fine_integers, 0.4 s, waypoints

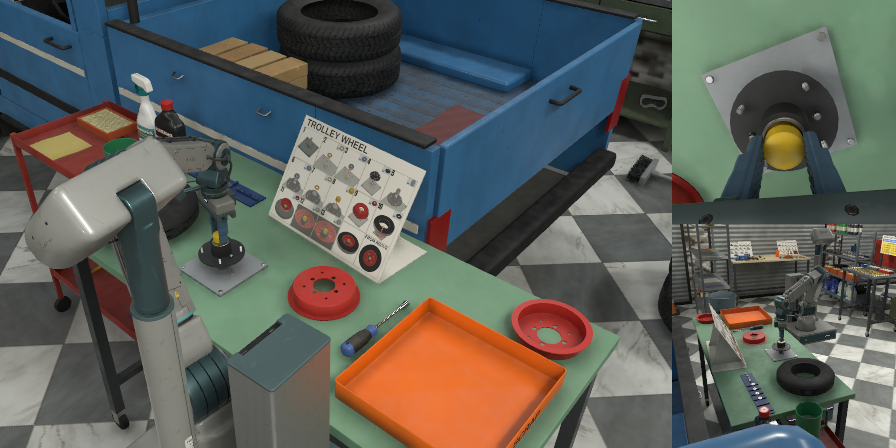R 402 -374 987, 0 0 -100, 95 -31 0, 32. Base. Camera -630 501 1939, 50 -65 -57, -79 -62 1
40225,-37432,98733,25374,18499,-15,3231,0,0,0

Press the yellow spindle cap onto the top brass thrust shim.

40223,-37437,98165,25393,18500,-25,2005,-2,-2,-4
